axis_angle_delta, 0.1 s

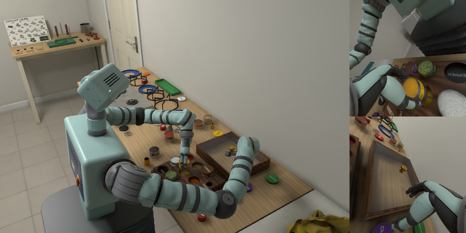R 615 -128 86, 0 1 -100, 72 70 0, 70, tips 13 -2 105, 20 80 105, 5 81 105. L 397 27 86, -1 0 -100, 50 87 0, 46, tips 13 -9 105, 20 -67 105, 6 -68 106. Base. Camera -120 -917 969, 39 77 -51, 88 -47 -4

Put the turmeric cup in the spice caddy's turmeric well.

right position: 2.1 -1.2 0.1; rotation: -0.05 -0.03 -1.00 8.4; gripper: 7.0; thumb: 0.0 0.0 0.0; index: 0.0 0.0 0.0; middle: 0.0 0.0 0.0
left position: 0.0 0.0 -0.7; rotation: -0.71 -0.66 0.25 0.4; gripper: 3.1; thumb: 0.1 -1.9 -0.3; index: -0.1 0.9 -0.1; middle: 0.0 1.1 -0.2
base: 0.0 0.0 0.0
